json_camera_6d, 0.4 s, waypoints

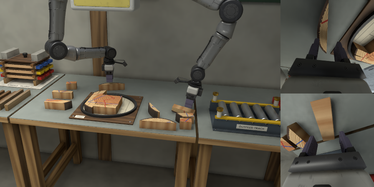R 268 48 1354, -15 89 44, 35 -37 86, 65. L -197 -96 1623, -2 92 40, 4 40 -92, 45. Base. Camera 1454, 2 -92 -40
{"right": {"position": [0.268, 0.048, 1.354], "rotation": [-0.926, -0.281, 0.253, 0.347, -0.366, 0.863], "gripper": 0.065}, "left": {"position": [-0.197, -0.096, 1.623], "rotation": [0.999, -0.002, 0.044, 0.041, 0.398, -0.917], "gripper": 0.045}, "base": [0.000, 0.000, 0.000]}

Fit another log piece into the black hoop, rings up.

{"right": {"position": [0.260, 0.090, 1.375], "rotation": [-0.925, -0.282, 0.255, 0.349, -0.367, 0.862], "gripper": 0.065}, "left": {"position": [-0.198, -0.096, 1.622], "rotation": [0.999, -0.002, 0.044, 0.041, 0.398, -0.917], "gripper": 0.045}, "base": [0.000, 0.000, 0.000]}
